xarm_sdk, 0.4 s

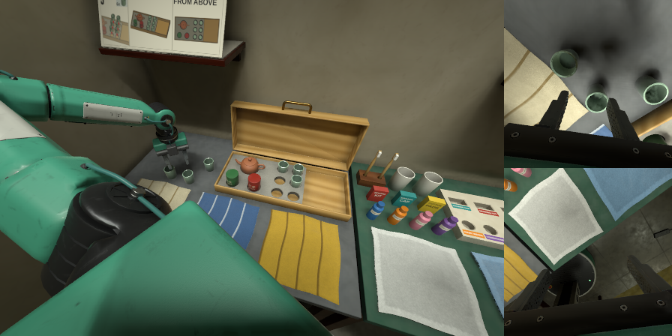R 512 -300 306, 0 0 -100, 0 -100 0, 110. L 311 639 95, -1 -1 -100, 92 -40 0, 56. Base. Head 43 46. Camera 110 55 630, 51 47 -72, 68 -73 0
right.set_servo_cartesian([512.1, -300.3, 305.6, -180.0, 0.1, 0.0])
right.set_gripper_position(850)
left.set_servo_cartesian([310.5, 639.2, 94.6, -179.7, 0.8, 66.6])
left.set_gripper_position(432)
base.move(0.0, 0.0, 0.0)
head.move(42.9, 45.9)

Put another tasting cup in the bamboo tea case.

right.set_servo_cartesian([512.3, -300.4, 305.6, -180.0, 0.1, 0.0])
left.set_servo_cartesian([285.2, 689.0, 81.4, -179.7, 0.5, 73.6])
left.set_gripper_position(463)
